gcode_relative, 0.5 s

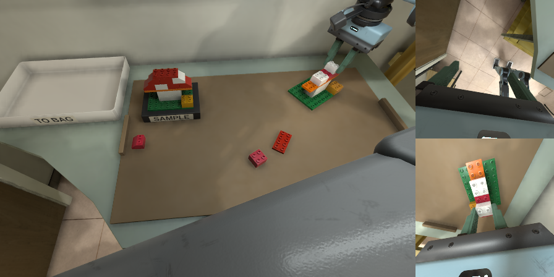R 508 -515 100, 1 0 -100, 97 25 1, 30. L 333 374 137, 0 0 -100, 0 -100 0, 110. Base. Head -20 58. Camera 193 -24 453, 50 -18 -85, -34 -94 0

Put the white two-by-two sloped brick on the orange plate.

T1 G91 G1 X0.1 Y-0.2 Z-3.5 A0.0 B0.0 C0.0 S42.4
